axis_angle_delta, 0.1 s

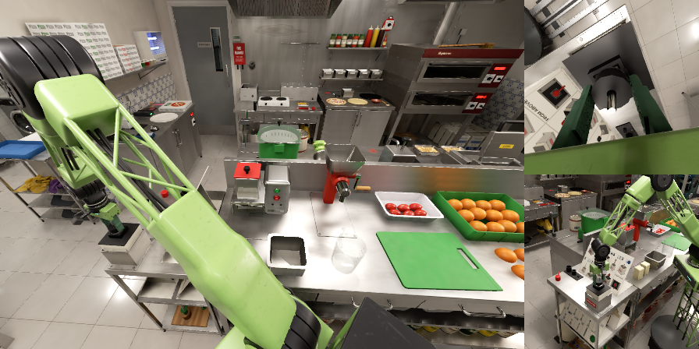R 816 171 190, 0 0 -100, 89 45 0, 48. Camera 0 131 871, 55 -58 -60, -73 -69 0

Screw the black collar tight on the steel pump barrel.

position: 0.0 0.0 0.0; rotation: 0.00 0.00 -1.00 20.5; gripper: 3.9
